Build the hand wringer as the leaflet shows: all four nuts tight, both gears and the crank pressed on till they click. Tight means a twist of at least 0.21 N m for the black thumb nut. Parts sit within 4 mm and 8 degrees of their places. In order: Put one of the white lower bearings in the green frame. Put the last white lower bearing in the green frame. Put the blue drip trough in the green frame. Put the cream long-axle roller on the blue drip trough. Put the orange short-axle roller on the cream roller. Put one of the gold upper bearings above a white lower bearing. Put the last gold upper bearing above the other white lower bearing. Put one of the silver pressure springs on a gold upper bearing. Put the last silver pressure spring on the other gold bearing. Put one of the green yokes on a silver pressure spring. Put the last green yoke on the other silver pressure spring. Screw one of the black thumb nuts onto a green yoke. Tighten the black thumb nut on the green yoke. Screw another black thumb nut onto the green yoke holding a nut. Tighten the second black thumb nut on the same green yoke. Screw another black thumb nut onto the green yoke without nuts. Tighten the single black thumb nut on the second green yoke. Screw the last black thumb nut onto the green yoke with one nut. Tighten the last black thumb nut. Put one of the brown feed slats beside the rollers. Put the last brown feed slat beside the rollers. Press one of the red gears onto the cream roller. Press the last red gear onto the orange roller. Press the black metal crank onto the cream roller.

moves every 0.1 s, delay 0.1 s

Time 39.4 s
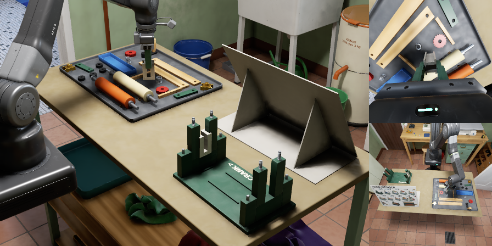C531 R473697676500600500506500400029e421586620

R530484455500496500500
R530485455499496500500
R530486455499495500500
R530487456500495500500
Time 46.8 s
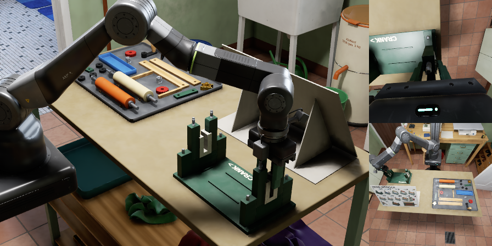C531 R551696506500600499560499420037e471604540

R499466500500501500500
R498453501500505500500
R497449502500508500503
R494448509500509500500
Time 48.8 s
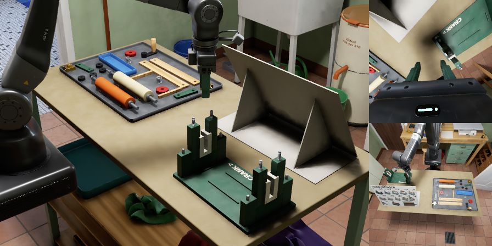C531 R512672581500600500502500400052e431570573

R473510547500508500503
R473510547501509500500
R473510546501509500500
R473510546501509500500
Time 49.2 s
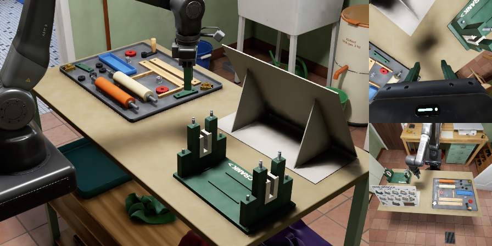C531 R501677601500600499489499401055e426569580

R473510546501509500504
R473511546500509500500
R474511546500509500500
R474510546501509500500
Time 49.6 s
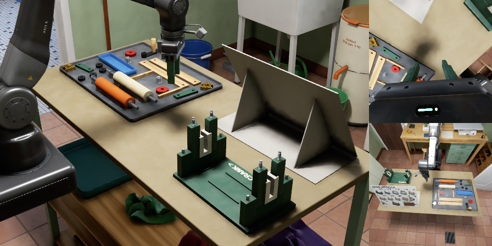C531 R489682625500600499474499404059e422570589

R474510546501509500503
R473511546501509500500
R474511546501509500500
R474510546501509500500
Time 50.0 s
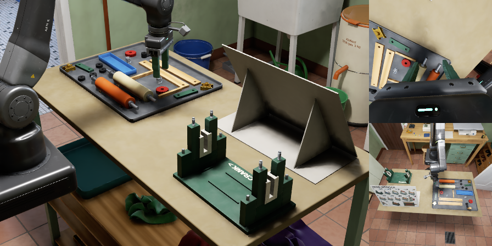C531 R480687643500600499462500407062e420573599

R474510546500509500503
R473510545500509500500
R474510545501509500500
R474510545501509500500
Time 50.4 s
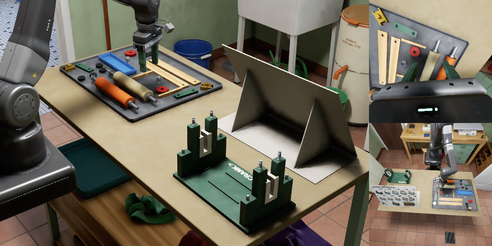C531 R469691664500600499450500414065e417578610

R474511545501509500504
R474511546501508500500
R474510546501508500500
R474510545501509500500
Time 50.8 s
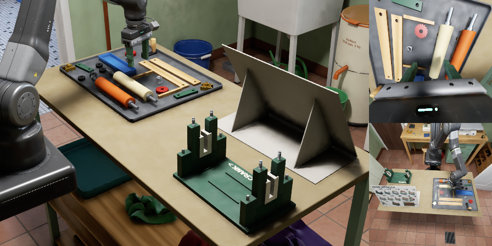C531 R458696685501600499439500421069e413585623

R474510545501509501503
R475511545501509501500
R475512545501509500500
R475513545501509500500
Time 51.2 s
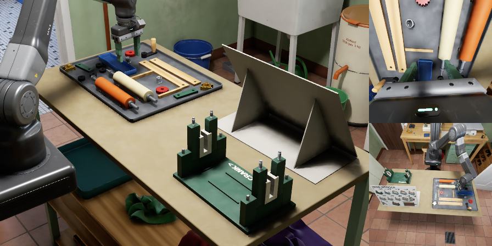C531 R448702705500600500428500430072e409595636

R475514543500509500500
R478514537500508500500
R483514529501506500503
R491513516501504500500
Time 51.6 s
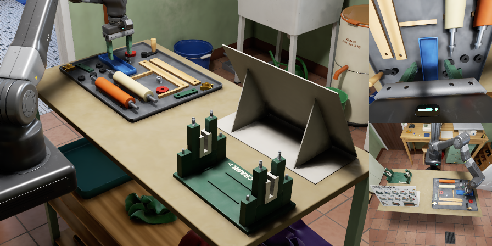C531 R439708722500600499420500439072e405607647

R497511505
R500505499
R500501498
hold
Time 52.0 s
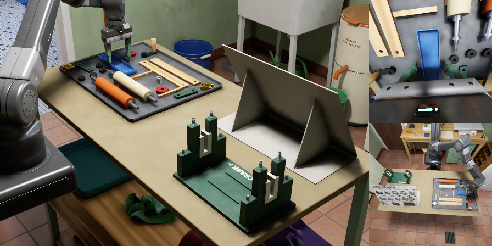C531 R438711724500600500420500440075e405610648

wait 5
R501498498
R501498497
hold
hold
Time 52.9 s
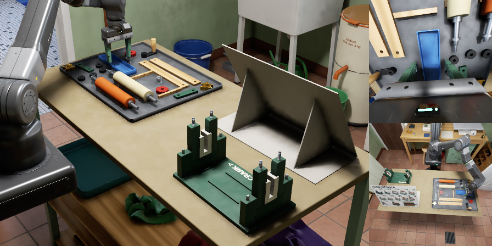C531 R438711723500600500420500440075e405610648

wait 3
R500499499
hold
hold
R499510499
R499520498
R499519499
R500510499
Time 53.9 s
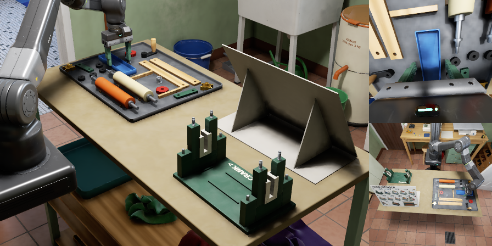C531 R438717723500600499420500440075e405613650

hold
R500500498
R500499499501500500460
R500499499500500500460
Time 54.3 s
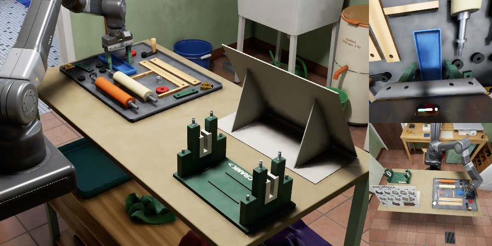C531 R438719723500600500420500440075e405613650

R500499499500500500460
hold
hold
R500498498500500500460
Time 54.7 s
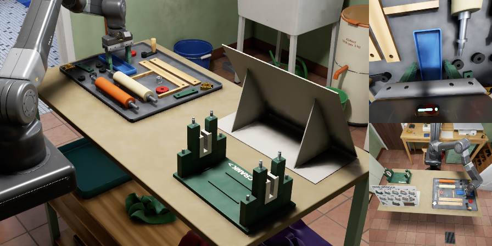C531 R438719723500600500420500440055e405613650

R500498499500500500490
R500498499500500500490
R499499499500500500490
hold
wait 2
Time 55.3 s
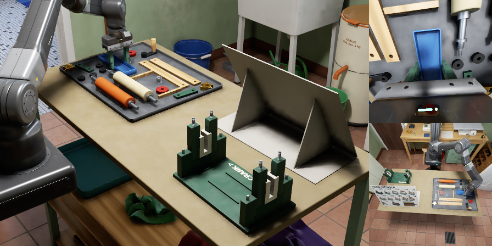C531 R438719723500600500420500440055e405613650

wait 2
R501483498
R501466496
R503454488
R507452479
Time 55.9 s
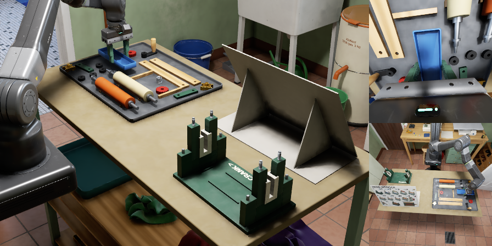C531 R439707721500600500420500440055e405606646

R511457468
R514465460
R516472454
R517477451
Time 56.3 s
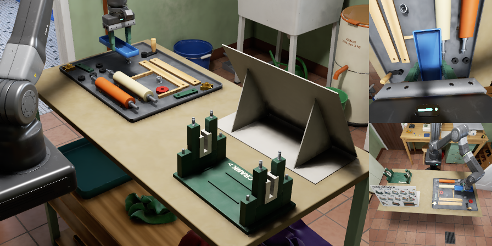C531 R444691705500600500420500440055e406590632

R518482449
R518486448
R518489447
R519490447
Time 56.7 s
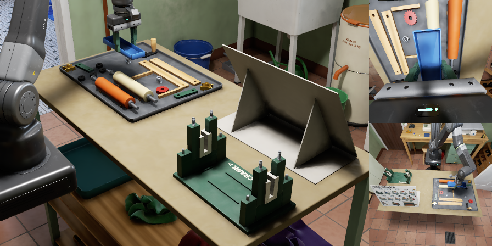C531 R451685683500600500420500440055e408579616

R519491447
R519492447
R518492447
R518492447
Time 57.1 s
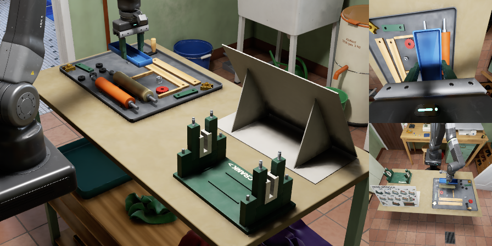C531 R459682660500600500420500440055e409571602

R518491447
R519491447
R519492448
R520492448
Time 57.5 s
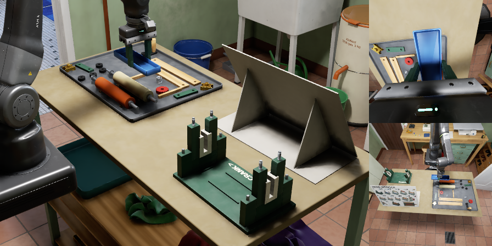C531 R467679637500600500420500440055e409566589

R522492449
R525492450
R527492451
R527491452
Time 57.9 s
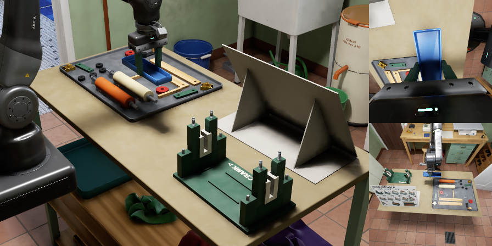C531 R477676615500600500420500440055e410564580

R528491452
R530491453
R531492454
R531492454499499500500
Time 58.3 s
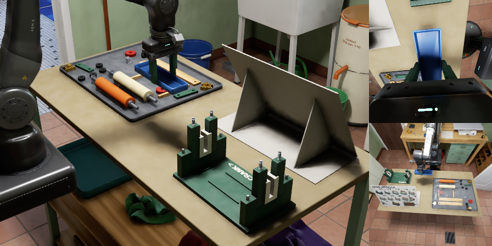C531 R489672594500600500420500440055e414564574

R531492454
R532492455
R532491455
R532492455
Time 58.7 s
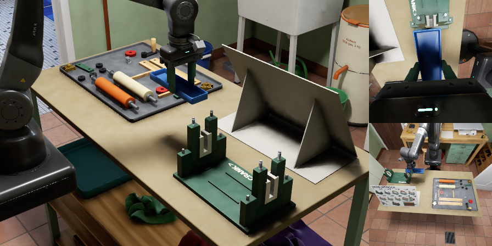C531 R503669574499600500420499440055e422566569

R532492455
R532493455
R532495455
R531497455
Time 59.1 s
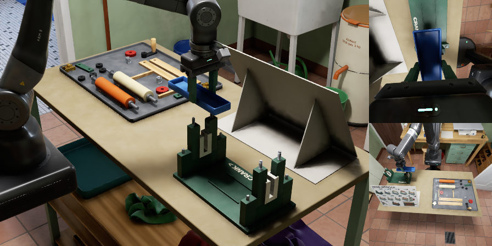C531 R517666554499600500420499440055e433570563

R531501455
R530507456
R528517459
R525526464
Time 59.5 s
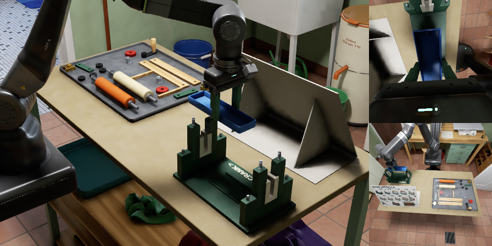C531 R530670534499600500420499440055e446578555

R517538475
R509548486
R503553495
R500553500
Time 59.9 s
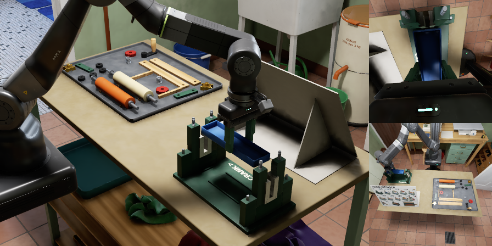C531 R535690526499600499420499440055e458587551

R498547501
R498539501
R498527501
R498515501
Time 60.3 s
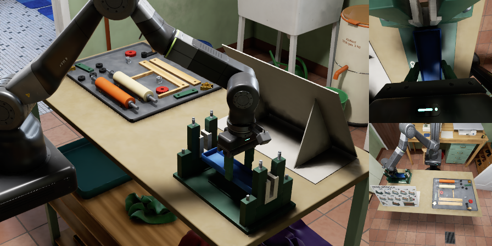C531 R535708527500600499420499440055e464594551

R498506500
hold
hold
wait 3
R498498502
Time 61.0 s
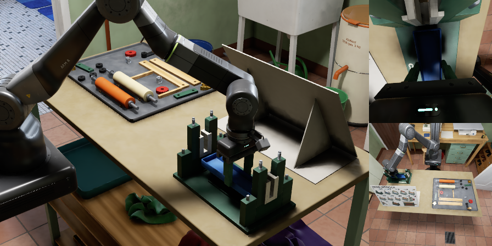C531 R535709527500600499420499440055e465595551

hold
hold
hold
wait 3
R498502500
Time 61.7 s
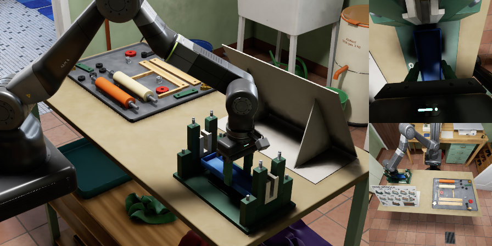C531 R535709527500600499420499440055e465595551

R498506501
R499507501
R499507500
R498510500
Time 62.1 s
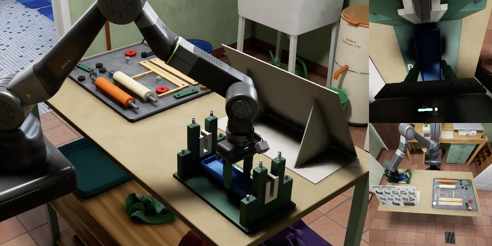C531 R535713527500600499420499440055e466596551

R498512500
R499509500
R499505500
R498502500
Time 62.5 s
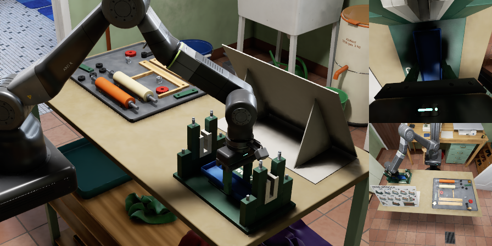C531 R535717527500600499420499440055e468598551

hold
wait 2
R499499501500500500510
R499499501500500500508
R499499500
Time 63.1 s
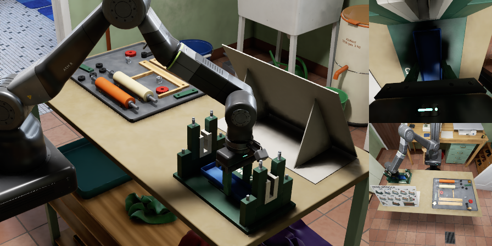C531 R535717527500600499420499440058e468598551

hold
hold
hold
hold
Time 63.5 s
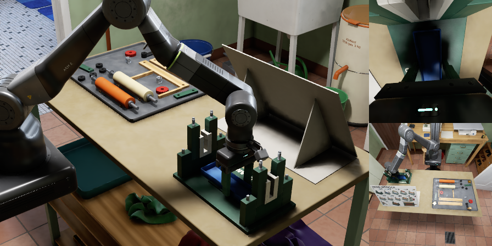C531 R535717527500600499420499440063e468598551

hold
R499483500
R499466500
R498453500
R498448501
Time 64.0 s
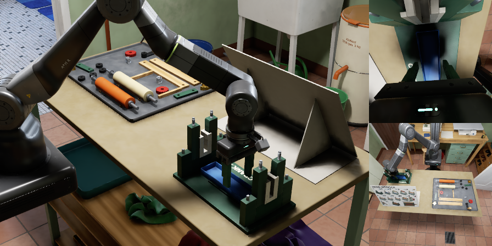C531 R535705527500600499420499440063e463593551

R499444501
R498445502
R493448509
R488453520
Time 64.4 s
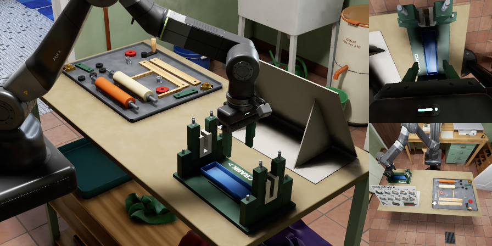C531 R534682529500600499420499440063e453583553

R481465532
R475478541500499500500
R472490546
R471497547501500500500
